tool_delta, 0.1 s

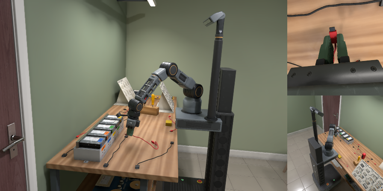R -71 520 1320, -17 99 2, 16 0 99, 12. Base. Camera 598, 1 20 98, 100 -3 0

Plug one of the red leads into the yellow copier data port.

R510500530500500500489 B500500500
